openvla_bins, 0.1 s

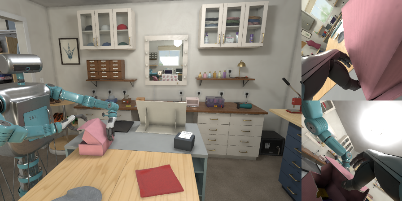R -455 161 1133, 62 42 67, 41 -89 18, 56, tips 15 11 124, 21 82 125, 4 82 125. L -276 261 1216, 14 97 20, 5 -21 98, 60, tips 15 -9 124, 21 -84 125, 4 -84 125. Base. Camera 585, -1 -97 -22

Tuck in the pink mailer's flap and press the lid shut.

119 130 126 124 133 134 147 128 128 128 128 128 128 128 128 128 128 128 128 128 128 128 160 128 128 128 128 128 128 128 128 128 128 128 128
